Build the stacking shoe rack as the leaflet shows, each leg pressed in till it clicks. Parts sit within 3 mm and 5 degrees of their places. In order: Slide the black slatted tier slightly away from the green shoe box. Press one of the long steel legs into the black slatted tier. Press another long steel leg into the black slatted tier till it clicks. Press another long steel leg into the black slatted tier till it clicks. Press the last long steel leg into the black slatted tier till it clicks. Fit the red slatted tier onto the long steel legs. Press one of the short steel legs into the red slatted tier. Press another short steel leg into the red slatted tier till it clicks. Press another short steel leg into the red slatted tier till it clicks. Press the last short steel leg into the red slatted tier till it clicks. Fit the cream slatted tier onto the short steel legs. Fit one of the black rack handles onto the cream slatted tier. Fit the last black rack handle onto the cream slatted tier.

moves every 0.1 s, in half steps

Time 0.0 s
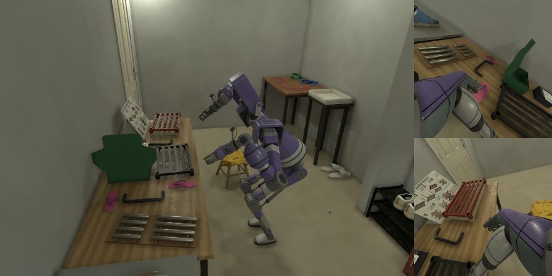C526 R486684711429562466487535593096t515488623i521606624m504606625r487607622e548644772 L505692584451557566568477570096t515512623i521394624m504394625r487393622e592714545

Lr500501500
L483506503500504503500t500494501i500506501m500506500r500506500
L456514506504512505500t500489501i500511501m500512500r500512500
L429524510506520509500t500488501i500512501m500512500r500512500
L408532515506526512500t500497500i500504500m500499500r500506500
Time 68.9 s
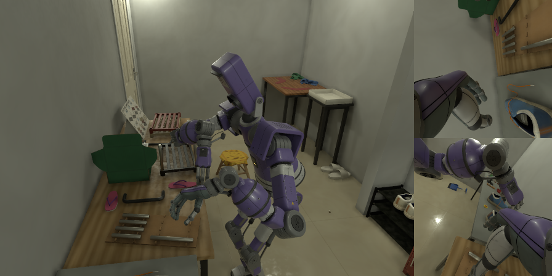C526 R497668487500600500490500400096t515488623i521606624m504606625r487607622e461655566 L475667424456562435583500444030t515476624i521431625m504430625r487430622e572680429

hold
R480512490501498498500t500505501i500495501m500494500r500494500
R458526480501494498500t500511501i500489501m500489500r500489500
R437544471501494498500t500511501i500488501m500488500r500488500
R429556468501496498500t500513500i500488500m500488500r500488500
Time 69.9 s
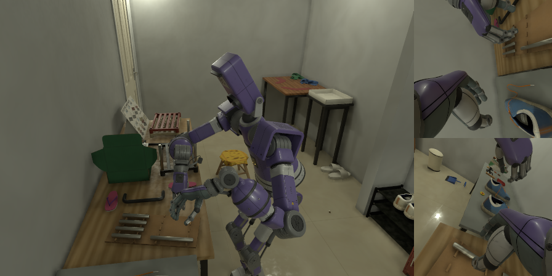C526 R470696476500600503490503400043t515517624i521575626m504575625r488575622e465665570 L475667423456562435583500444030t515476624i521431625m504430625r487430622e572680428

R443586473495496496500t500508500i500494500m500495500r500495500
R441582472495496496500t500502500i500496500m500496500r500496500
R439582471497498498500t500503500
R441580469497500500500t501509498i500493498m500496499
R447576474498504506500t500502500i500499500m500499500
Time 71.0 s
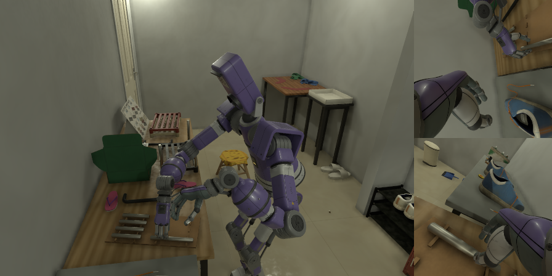C526 R451727467500600500491500400029t515525624i521569626m504569625r488570622e472674562 L475667423456562435583500444030t515476624i521431625m504430625r487430622e572680429

R500514500
R502528501
R502536501
R500536500
R500532500
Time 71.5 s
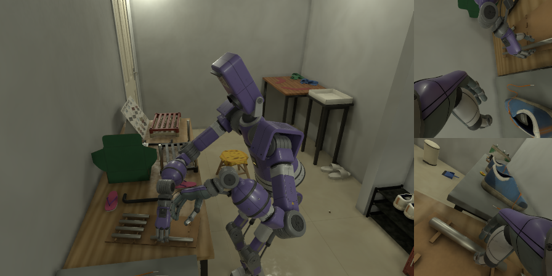C526 R451733467500600500491500400029t515525624i521569626m504569625r488570622e474677561 L475667423456562435583500444030t515476624i521431625m504430625r487430622e572680429

R500524500
R500512500
hold
hold
Rt500503500i500496500m500497500r500497500
Rt500505500i500494500m500495500r500495500
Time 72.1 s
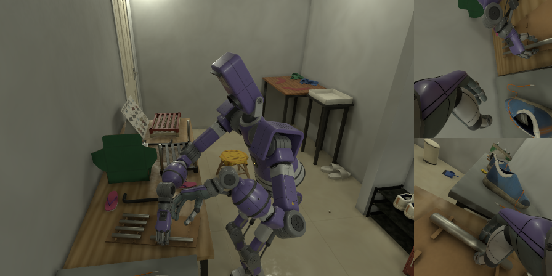C526 R451737467500600500491500400028t515525624i521568626m504568625r488569622e475678561 L475667423456562435583500444030t515476624i521431625m504430625r487430622e572680429

Rt500505500i500494500m500495500r500495500
Rt500505500i500494500m500495500r500495500
Rt500504500i500494500m500495500r500495500
Rt500499500i500498500m500495500r500495500
Rt500505498i500495498m500499499r500493500
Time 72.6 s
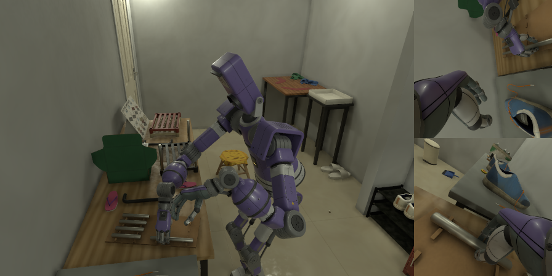C526 R451737467500600500491500400017t515529625i521561626m504561626r488561622e474678561 L475667423456562435583500444030t515476624i521431625m504430625r487430622e572680429

Rt501517495i500491497m500497498
Rt502527490i499487495m500496497r500497499
Rt503529489i499485494m500494497r501495498
Rr501494498
Rr501494498
R500500500
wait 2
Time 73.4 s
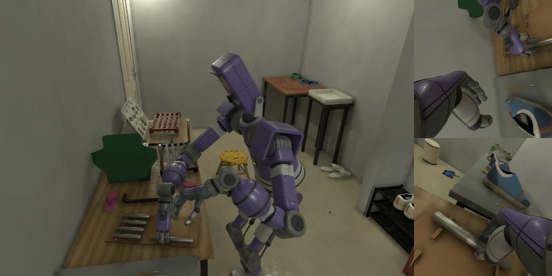C526 R451737467500600500491500400014t515531624i521560625m504560625r488560622e474678561 L475667423456562435583500444030t515476624i521431625m504430625r487430622e572680429

R500474500 L509510477505500496500
R500442500498498503500 L518522451510500493500
R503414500495494514500 L526532430514500491500
R504400501492490524500 L531540416518500488500e534490495
R506392502489486529500e471468533 L534542409519500487500e526488494
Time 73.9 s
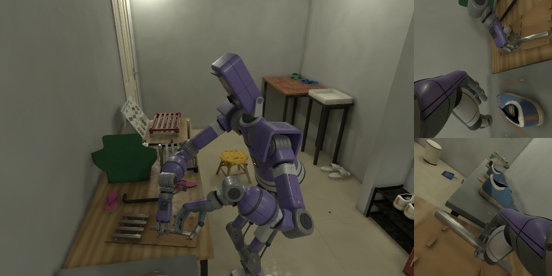C526 R452723467493600497494497400014t517531624i521561626m504560624r488558622e470674565 L480673413460569440583500444030t515476624i521431625m504430625r487430622e579678427

R503390502488484531500t500527490i499483494e473464530 L534544406521500485500e516484492
R503392502488484531500e477464525 L534542406521500485500e507480487
R505392504488484533500e478464521 L535544404521498485500
R505392504488486533500 L535544404519498487500
R504394501488486531500 L535542407519500487500
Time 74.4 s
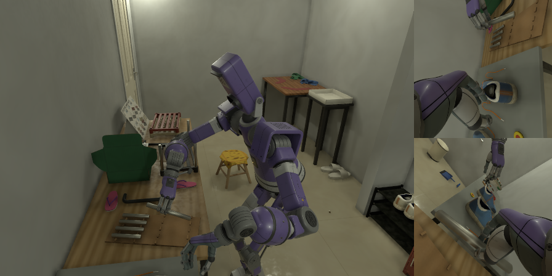C526 R452692467463591482512486402014t517532624i521561626m504560624r488558622e464665572 L490686386470585457583501444030t515476624i521431625m504430625r487430622e580673424

R503394502488484531500 L534544406519500484500
R503396502488484533500 L532544407518498486500
R503400502488484533500 L528538424515498489500
R503408502488484533500 L521528444511500491500
R502430504488484531500t499526490m501495499r500495498 L511514471505500494500
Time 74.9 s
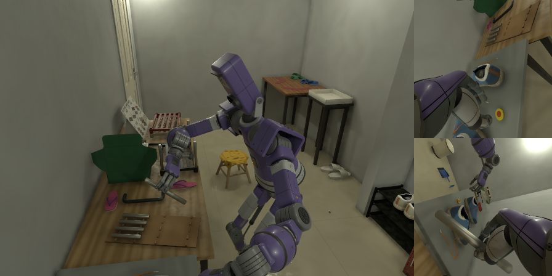C526 R452664467442574466531481407014t517532624i521561626m504560624r488558622e460655575 L498696365479593471583501444030t515476624i521431625m504430625r487430622e570664419

R502450504487484532500
R503474502488484533500 L501500498
R503490502488486533500e502508528 L501500498500498500500
R500500503487486532500
R500502503487484532500
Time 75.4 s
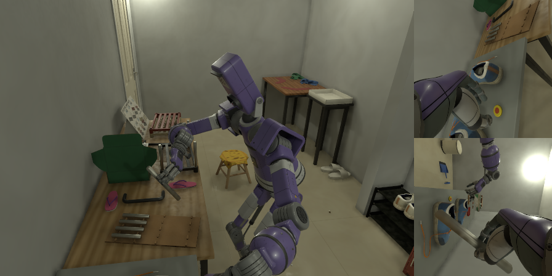C526 R452656467429549449549483415014t516531624i521561626m505560625r487558622e460655582 L499697364481594472583500445030t515476624i521431625m504430625r487430622e569663418

R500502503488484533500
R500502503488484533500
R500502503488484533500
R500502503487484532500t498526490r501494498
R499502502488486531500
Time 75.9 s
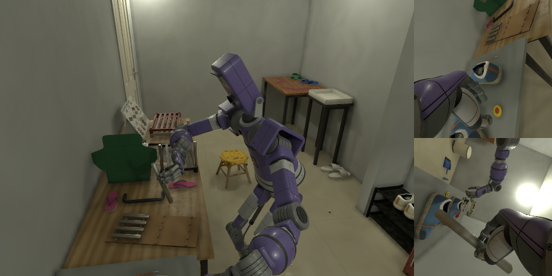C526 R452655468427523436564491423014t516531624i521561626m505560625r487558622e462660589 L499697364481594471583500445030t515476624i521431625m504430625r487430622e569663418

R499504502488486531500
R499502502490488527500
R499500502493490520500
R499498502496494509500
hold
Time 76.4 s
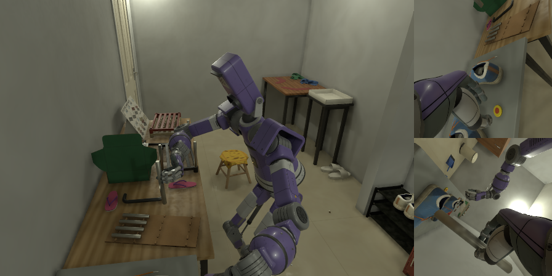C526 R452655468431501427573500431014t516531624i521561626m505560625r487558622e464662593 L499697364481594471583500445030t515476624i521431625m504430625r487430622e569663418

R500502500
hold
B499499500
B492496497
B479490492
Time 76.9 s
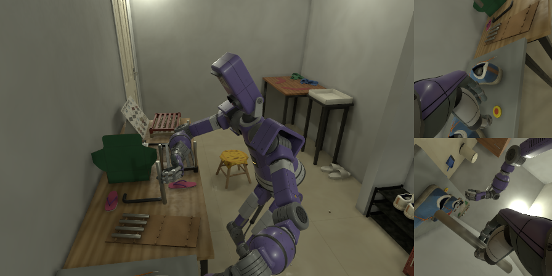C526 R452656469431501427573500431014t516531624i521561626m505560625r487558622e465662594 L498698365481594472583500444030t515476624i521431625m504430625r487430622e569663419

B465483486
B454478482
Rt497526490r501493497 B450476481
R502498501 B454477482
B464482486
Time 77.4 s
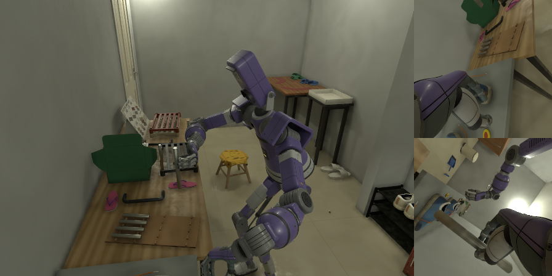C526 R467655497427500432568500427014t516531624i521560626m505560625r488558622e485662618 L506696390479594473579500439030t515476624i521431625m504430625r487430622e579663437

B477489491
hold
B500498499
B502496498
B501491495
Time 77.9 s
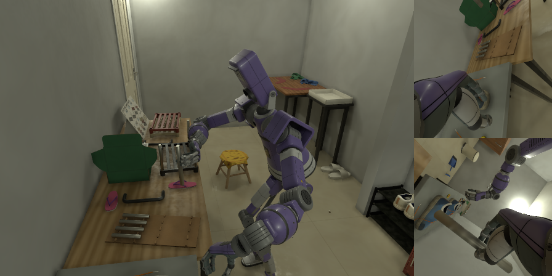C526 R468655501426501433567500426014t516531624i521560626m505560625r488558622e490662625 L506697394479594473578500438030t515476624i521431625m504430625r487430622e581663443

B500487492
B500483491
B500480489
B499477488
B499474486
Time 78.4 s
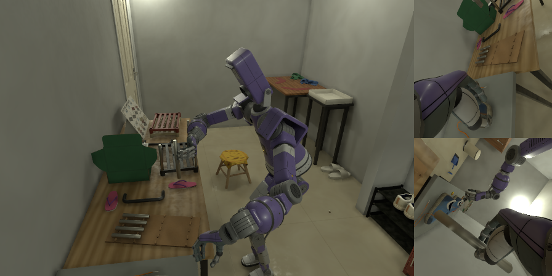C526 R463655516423500436564500423014t516531624i521560626m505560625r488558622e490662637 L497697408478594474576500435030t515476624i521431625m504430625r487430622e574663452

B499472484
B500470483
B500467482
B500465481
B499463480
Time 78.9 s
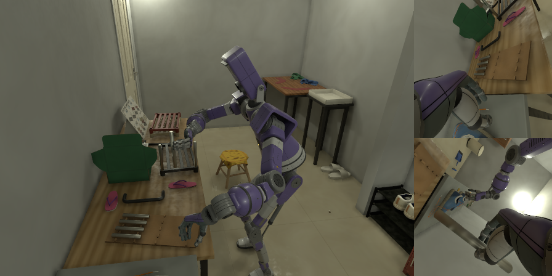C526 R455655541419500441559500419014t516531624i521560626m505560625r488558622e490662659 L482697431476594475572500430030t515476624i521431625m504430625r487430622e563663469

B499462479
B499461478
B499461478
B499460478
B500459478
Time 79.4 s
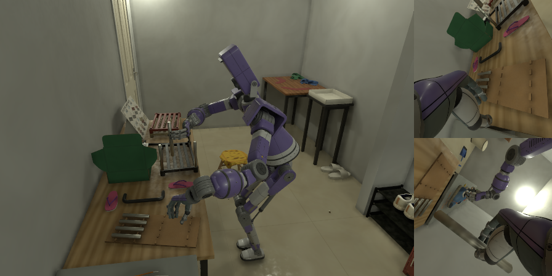C526 R449655572415500448552500415014t516531624i521560626m505560625r488558622e493662687 L466697460474594477566500425030t515476624i521431625m504430625r487430622e550663491

B500460478
B499460478
B499462478
B499463479
B500465480
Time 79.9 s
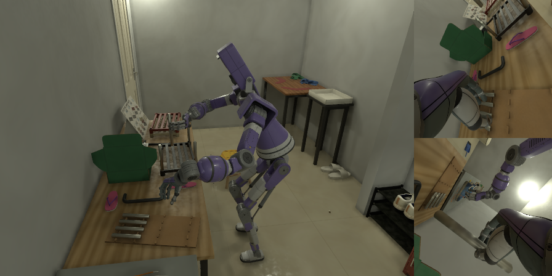C526 R445655603411500454546500411014t516531624i521560626m505560625r488558622e498662714 L453697490472594480560500420030t515476624i521431625m504430625r487430622e539663515

B500466481
B500467482
B499469484
B499472485
B500476487
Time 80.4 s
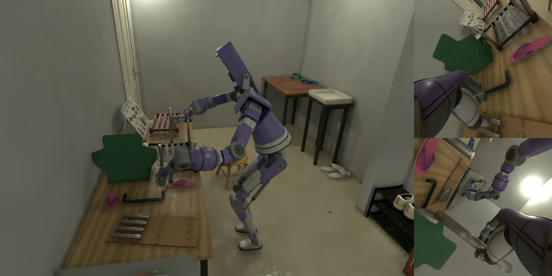C526 R443655626409500460540500409014t516531624i521560626m505560625r488558622e503662736 L445697512471594481555500416030t515476624i521431625m504430625r487430622e531663534

B500479488
B500482490
B500485492
B500489494
B500492495
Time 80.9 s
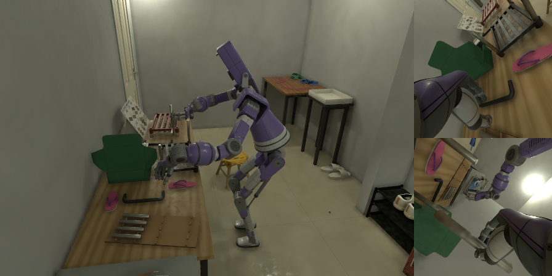C526 R443655639407500463537500407014t516531624i521560626m505560625r488558622e506662747 L441697526471594482552500415030t515476624i521431625m504430625r487430622e528663545

B500495497
B502498499
B511499498
B524498495
B537495493
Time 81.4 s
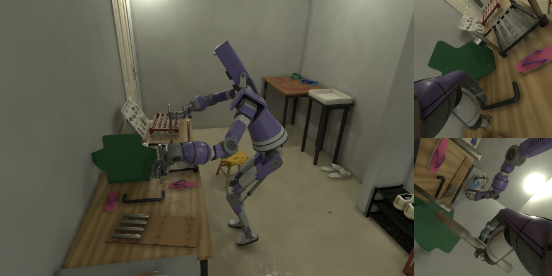C526 R437655643407500464536500407014t516531624i521560626m505560625r488558622e503662750 L434697529470594483551500414030t515476624i521431625m504430625r487430622e522663547

B549493491
R495502504500500500500 B558492489
B563492488
B565492488
Rt497526490i499484494m500496499r501492496 B563492488
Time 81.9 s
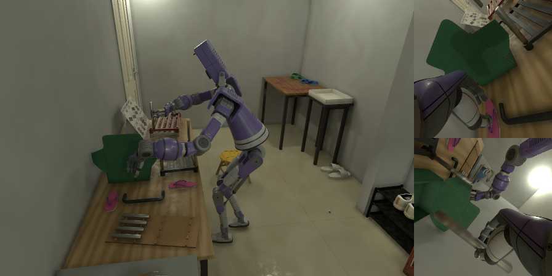C526 R408655654405500468532500405014t516531624i521560626m505560625r488558622e477662759 L400697541470594484548500412030t515476624i521431625m504430625r487430622e488663556

B557492489
B550493490
Rm500496498r501494497 B541495492
B529497494
B516498497
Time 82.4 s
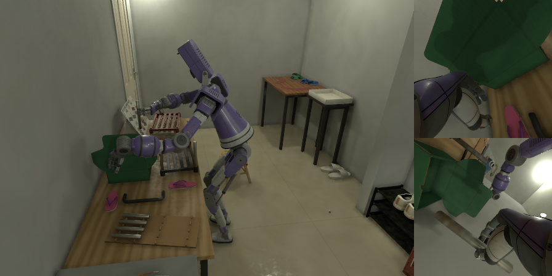C526 R382656666404501471529500404014t515531624i520560626m504560625r488558621e456662767 L371697552470594485544500410030t515476624i521431625m504430625r487430622e460663564

hold
hold
hold
hold
hold
